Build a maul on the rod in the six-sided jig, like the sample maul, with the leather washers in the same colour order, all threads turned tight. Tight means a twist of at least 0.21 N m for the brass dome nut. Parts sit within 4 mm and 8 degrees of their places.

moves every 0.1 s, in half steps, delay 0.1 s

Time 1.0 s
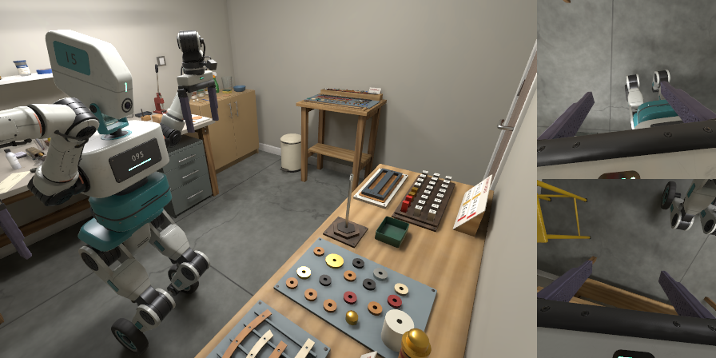C529 R363599335500600500544500590128e382545407 L439576483500600500456500410128e422535552

hold
R500496500 L500496500
R500486500e500486500 L500486500e500486500
R500470500e500468500 L500472500e500468500
R500458500e500458500 L500458500e500458500
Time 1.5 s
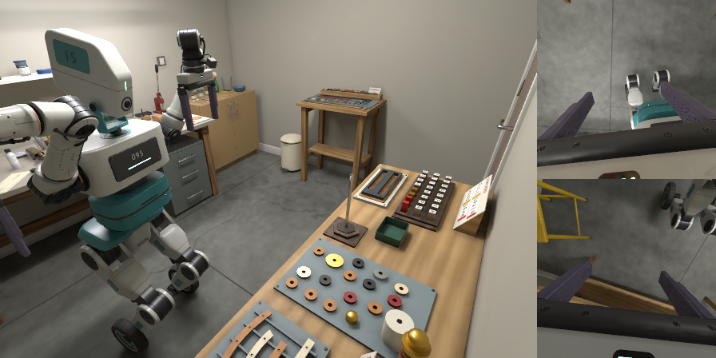C529 R363596335500600500544500590128e382541407 L439573483500600500456500410128e422532551

R500450500e499456499 L500450500e500456497
R500448500e499456499 L500448500e498456496
R500456500e499458499 L500454500e499458499
R500462500e500460500 L500460500e500460500
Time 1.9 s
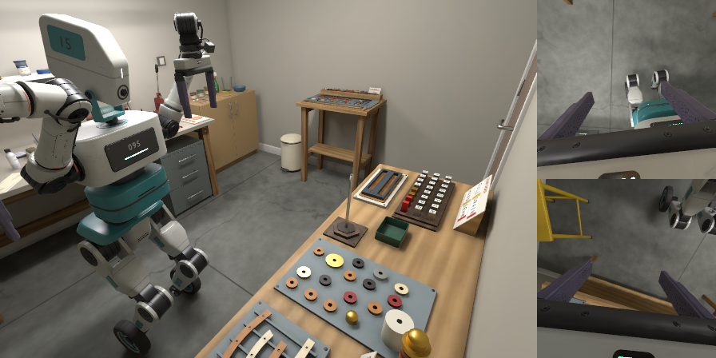C529 R363585335500600500544500590128e381532407 L439562483500600500456500410128e422522551

R500462500e500460500 L500464500e501460501
R500460500e500460500 L500462500e501460501
R500460500e500460500 L500460500e500460500
R500460500e500460500 L500458500e500460500
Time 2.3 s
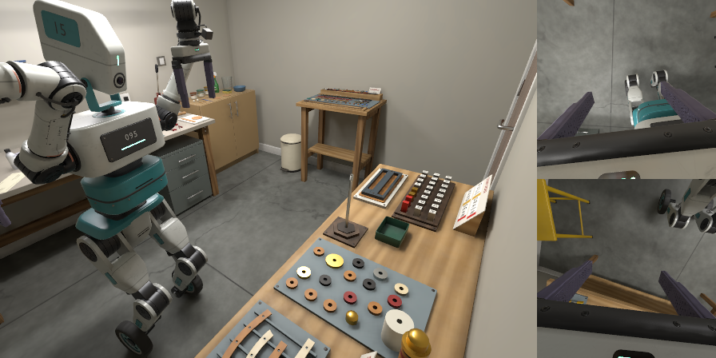C529 R363577335500600500544500590128e381525407 L439554483500600500456500410128e422515551

R500462500e500460500 L500460500e500460500
R500466500e501462501 L500466500e500462503
R500476500e504466501 L500478500e502466504
L500490500
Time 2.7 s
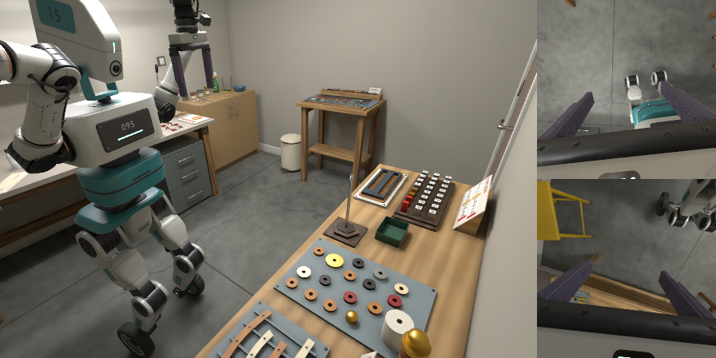C529 R363569335500600500544500590128e381516407 L439546483500600500456500410128e422507551

hold
hold
hold
hold
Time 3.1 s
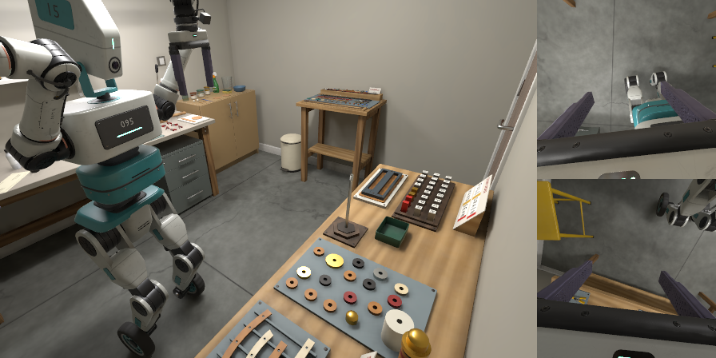C529 R363569335500600500544500590128e382514407 L439546483500600500456500410128e422505552

B501500501
B506500507
B515500519
B527501533
R507500498 B538502545
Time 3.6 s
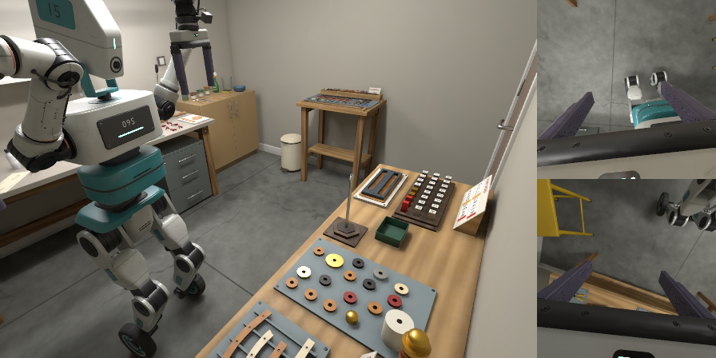C529 R369568334500600500542500591128e386514406 L441545484501600500458500409128e423504552

L504502501 B546502556
R504500501 B552503564
B557504570
R503500503 B560504573
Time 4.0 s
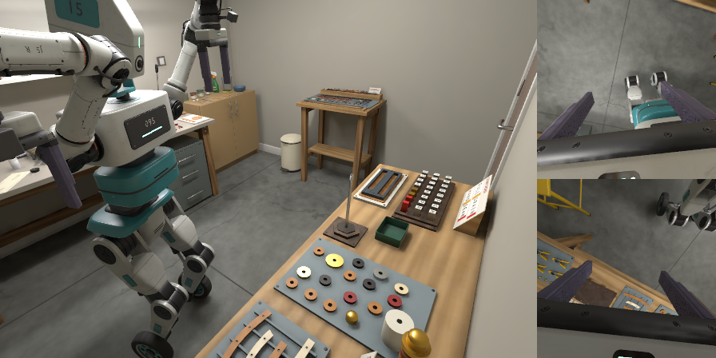C529 R412569333500600500526500597128e417514407 L458546493500600500474500403128e429505557

L503502503 B560504573
B557504570
B553503565
B547502558
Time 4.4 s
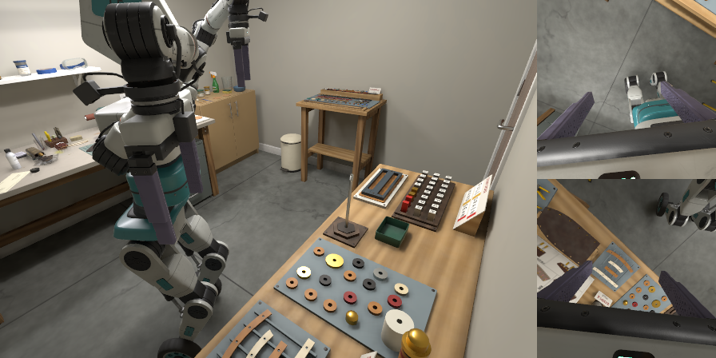C529 R475569344500600500502500600128e466514419 L481546511500600500498500400128e436505567

B539502548
R496498499 L499498499 B529502536
B518501523
R494498497 B508500509
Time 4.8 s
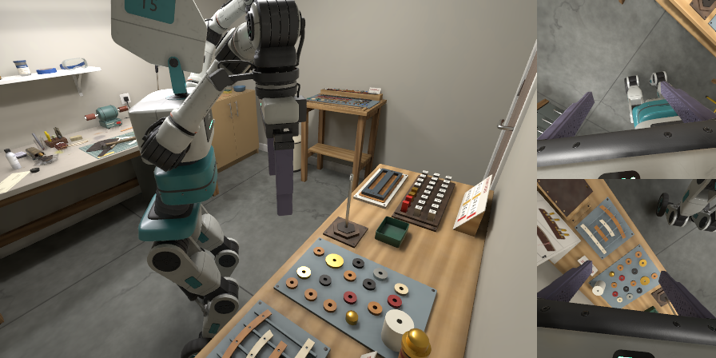C529 R506569356499600500489500599128e483514427 L490546522500600500511500401128e439505571

R494500495 L496498496 B508500493
B518499476
B532498460
R507504498 L510504498 B544498447
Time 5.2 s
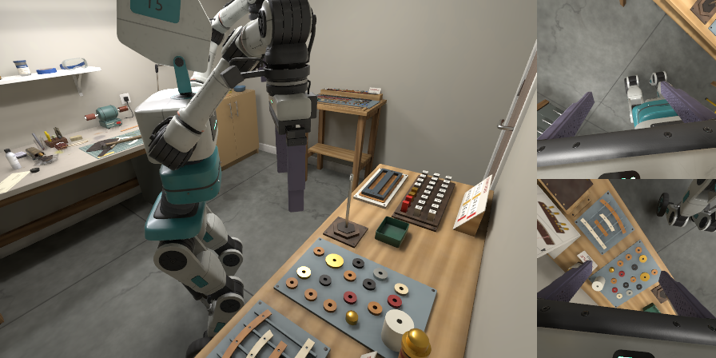C529 R507568355500600500490500600128e487514426 L495545522501600500510500400128e445505571

L508502497 B551498438
B553497435
B550497439
B543498447
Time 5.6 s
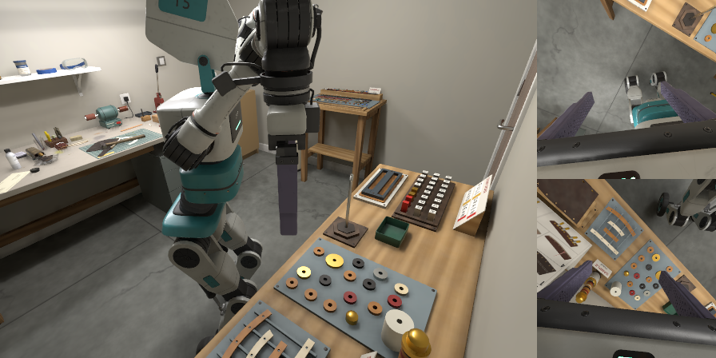C529 R506568339500600500511500599128e501514411 L528546504500600500489500401128e493504561

B532498460
B518499476
R497498503 L494498503
L493498505
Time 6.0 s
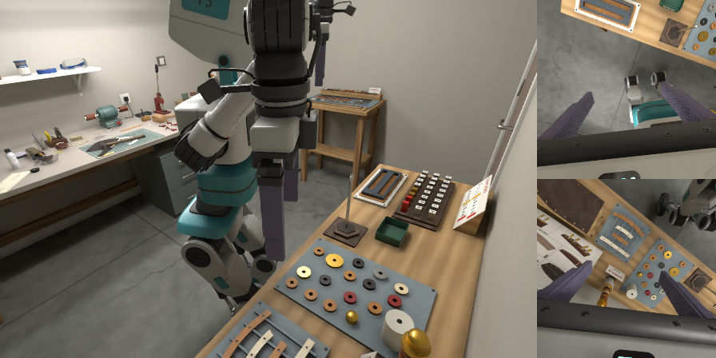C529 R504569330500600500521500598128e505514404 L543546492500600500479500402128e510504555

hold
hold
hold
R501500499
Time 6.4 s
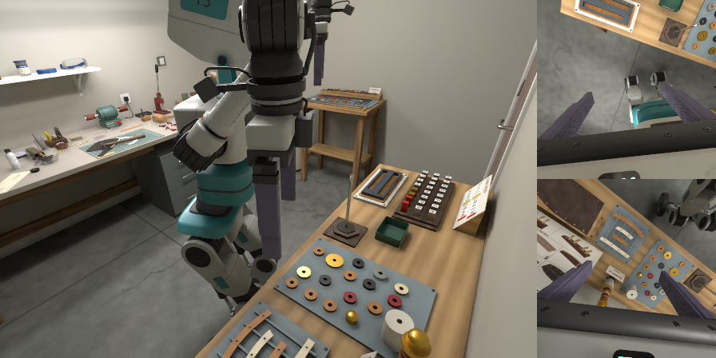C529 R504568331500600500521500598128e505514405 L542546493500600500479500402128e509505555

hold
hold
hold
R480488506495502514460
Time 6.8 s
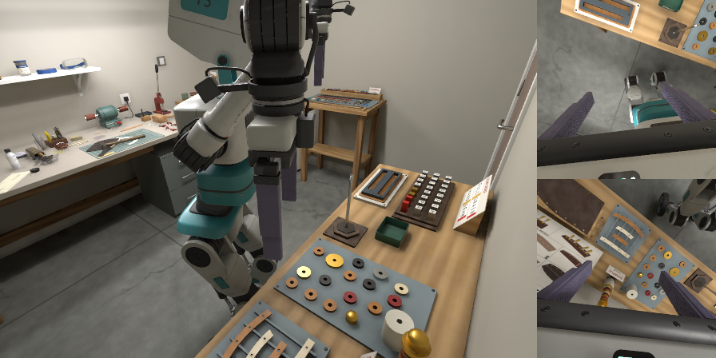C529 R504568331500600500521500598128e505514405 L542546493500600500479500402128e509505555

R457474514490504532460
R436458522485506552460
R419446529483510566500e537542542
R412438533486516571460
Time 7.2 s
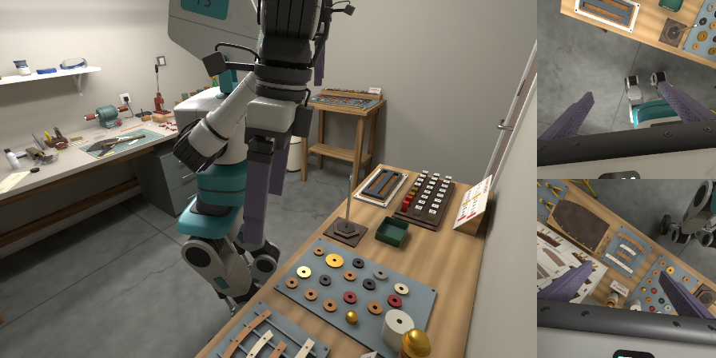C529 R495563333478597493522512597125e509518410 L542546493500600500479500402128e509505555

R411432535490520573500e547568514
R415428539494524574500
R424424547499530572500
R437420556501538569500
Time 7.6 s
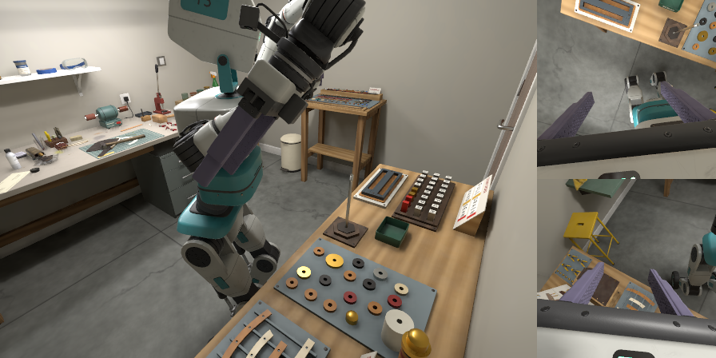C529 R474547342426567494524535591085e520534414 L542546493500600500479500402128e509504555

R450420566503542568500
R468422576502548562500e522554471
R485424587501554555500e521566457
R505434597499560548500e523596434
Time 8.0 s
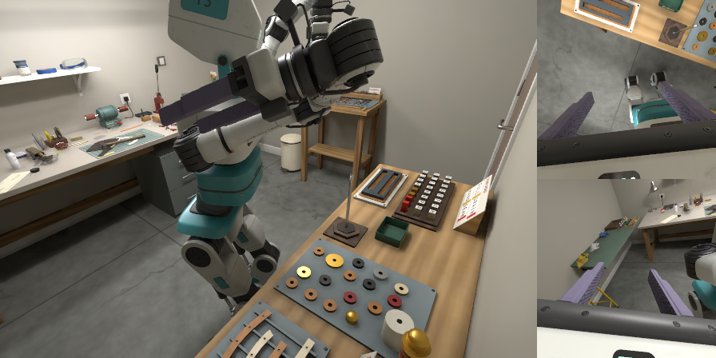C529 R465531355406530519531546583085e524544410 L542546493500600500479500402128e509505555

R527446604493566543500e514608420
R545466607487568534500e499600412
R558484608481570526500e480604395
R566506597475568518500e451610359
